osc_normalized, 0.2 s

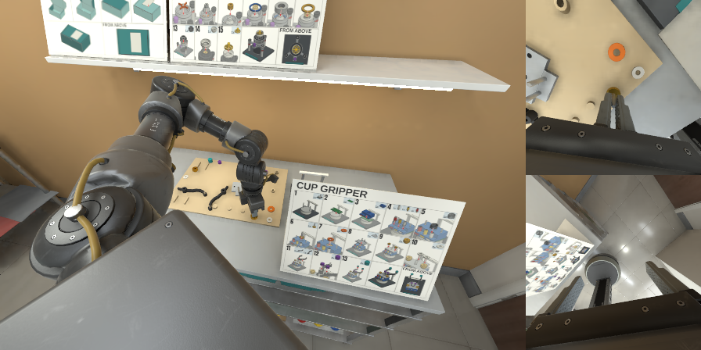R 528 -288 376, 0 0 -100, 0 -100 0, 110. L 393 371 42, 0 0 -100, -46 -89 0, 9. Base. Head 44 44. Camera 110 57 641, 52 49 -70, 69 -73 0

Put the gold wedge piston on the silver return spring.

[0.000, 0.000, 0.000, 0.000, 0.000, 0.000, -1.00, 0.036, 0.000, 0.086, 0.006, -0.004, 0.000, 1.00, 0.000, 0.000, 0.000, 0.000, 0.000]
